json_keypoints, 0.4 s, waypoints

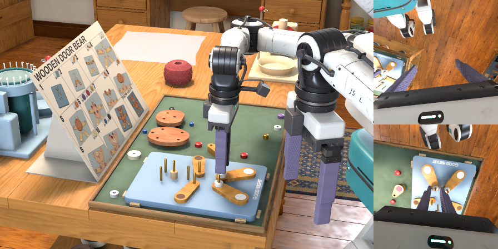R 397 -195 866, -1 0 -100, 44 90 0, 28. L 357 178 1020, 0 0 -100, 0 100 0, 128. Camera 750 1000 1601, -19 -87 -45, -98 21 1
{"right": {"points": [397.7, -195.3, 985.6, 386.4, -216.6, 865.5, 407.8, -173.2, 865.6]}, "left": {"points": [357.1, 178.4, 1140.5, 356.9, 252.4, 1020.5, 357.1, 104.4, 1020.4]}}

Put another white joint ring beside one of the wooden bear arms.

{"right": {"points": [446.3, -194.6, 1018.3, 435.5, -218.4, 898.3, 458.6, -171.3, 898.3]}, "left": {"points": [357.1, 178.4, 1140.4, 356.9, 252.4, 1020.4, 357.1, 104.4, 1020.4]}}
